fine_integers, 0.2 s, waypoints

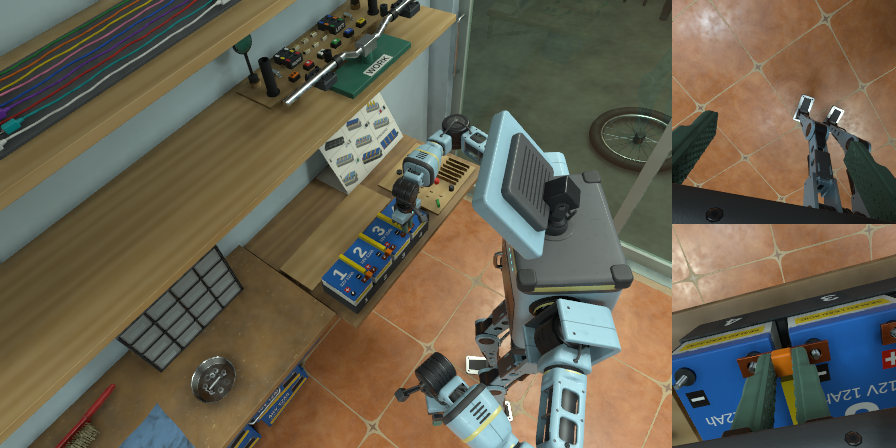R 386 -257 123, -1 0 -100, 57 82 0, 15. L 312 381 229, 0 0 -100, 15 -99 0, 104. Base. Camera 357 728 1474, 17 -59 -79, -98 -10 -14
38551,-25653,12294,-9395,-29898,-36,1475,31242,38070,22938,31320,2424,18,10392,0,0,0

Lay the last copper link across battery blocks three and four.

38559,-25667,11642,-9391,-29906,-34,0,31245,38083,22932,31319,2423,18,10392,10,-2,-2
